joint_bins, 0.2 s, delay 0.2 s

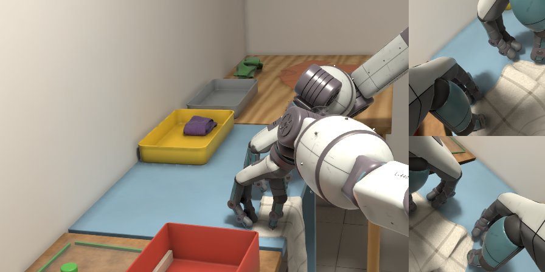R joints 67 32 -63 130 20 -100 66, 562 -4 44, -3 -1 -100, 100 8 -3, 27, tips 21 34 153, 30 82 155, 6 82 154. L joints 75 58 -71 130 35 -66 51, 581 138 21, -1 1 -100, -92 39 2, 29, tips 21 -33 153, 30 -83 154, 6 -83 154. Torso joints 439. Base. Camera 489 1359 645, 16 -93 -33, -99 -14 -6

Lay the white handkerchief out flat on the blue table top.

125 129 125 128 124 130 128 64 128 128 128 128 128 128 128 128 128 124 130 129 130 118 133 132 64 128 128 128 128 128 128 128 128 128 128 128 128 128
